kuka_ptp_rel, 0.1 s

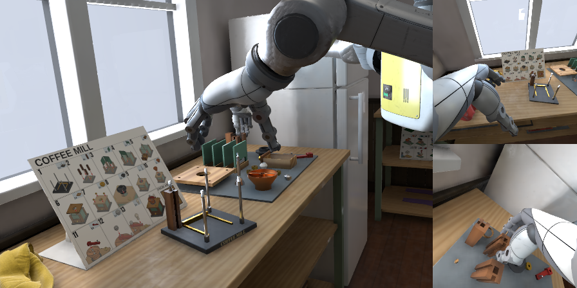R joints 63 86 -93 94 72 -85 147, 504 -686 111, 0 0 -100, -49 -87 0, 39, tips 14 23 134, 25 78 136, 7 78 135, -11 44 71. L joints 22 80 0 105 110 -67 12, 582 417 343, -9 -51 -86, -94 33 -10, 104, tips 9 10 133, 25 -112 135, 6 -113 135, -11 -113 131. Torso joints 751. Base. Camera 612 1021 473, 1 -97 -23, -100 1 -8

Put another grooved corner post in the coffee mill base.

R: PTP_REL {A1 0.01, A2 0.03, A3 0.00, A4 0.05, A5 -0.01, A6 -0.01, A7 0.02}
R: GRIP(30.2)
R: SET_thumb({thumb_x 1.0, thumb_y 3.0, thumb_z 0.0})
R: SET_index({index_x 0.0, index_y -3.0, index_z 0.0})
R: SET_middle({middle_x 0.0, middle_y -3.0, middle_z 0.0})
L: PTP_REL {A1 -0.05, A2 0.01, A3 0.05, A4 0.02, A5 0.02, A6 0.01, A7 -0.01}
